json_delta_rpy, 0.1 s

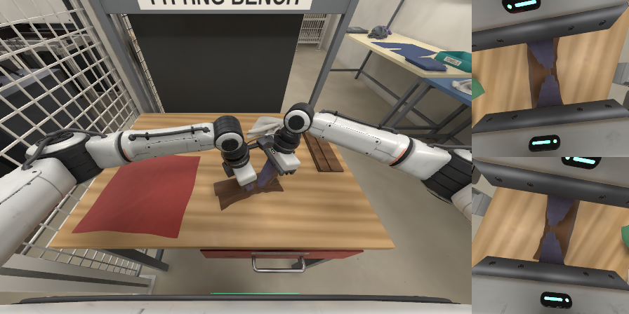R 444 -89 897, -9 24 -97, 94 34 -1, 0. L 429 -45 898, 8 -24 -97, -94 -33 0, 0. Base. Head 0 49. Camera 148 0 1368, 66 0 -75, 0 -100 0

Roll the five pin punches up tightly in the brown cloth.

{"right": {"position": {"x": 1.4, "y": 0.5, "z": 0.0}, "rotation": {"roll": 0.0, "pitch": 0.0, "yaw": -0.2}}, "left": {"position": {"x": 1.5, "y": 0.9, "z": -0.3}, "rotation": {"roll": 0.0, "pitch": 0.0, "yaw": -0.1}}}
